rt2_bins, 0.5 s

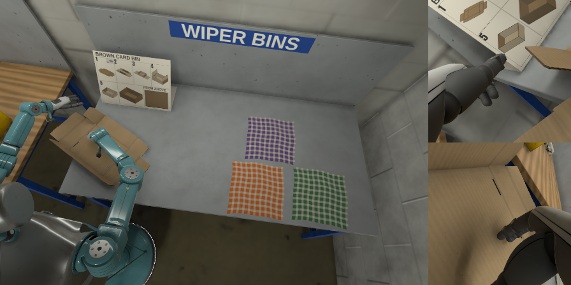R 569 119 840, 25 -7 -97, 16 99 -3, 96, tips 15 -12 123, 21 97 126, 4 106 125. L 707 337 876, 20 -7 -98, -93 31 -21, 0, tips 64 -96 80, 23 -80 105, 5 -84 111. Base. Camera 140 -542 1978, 44 5 -90, 21 -98 5

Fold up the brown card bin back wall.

0 128 128 128 124 129 129 1 128 128 128 128 129 127 128 128 128 128 128 128 128 128 128 255 128 128 128 128 128 128 128 128 128 128 128 128
